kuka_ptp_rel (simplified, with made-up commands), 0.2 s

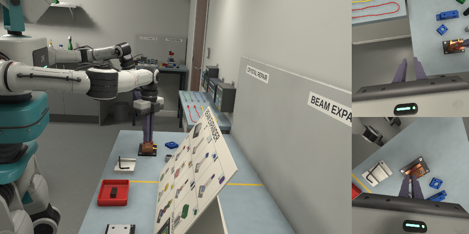R joints 88 9 -92 69 -91 87 -69, 526 -21 67, 0 0 -100, 78 63 0, 9. L joints 81 56 -72 109 -105 87 43, 521 251 151, 34 -5 -94, -15 -99 0, 24. Torso joints 392. Base. Camera 390 -1026 497, 23 92 -31, 97 -22 6

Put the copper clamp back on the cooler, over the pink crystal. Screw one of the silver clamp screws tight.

R: PTP_REL {A1 -0.12, A2 -0.06, A3 0.17, A4 -0.10, A5 -0.16, A6 0.15, A7 25.43}
R: GRIP(0.0)
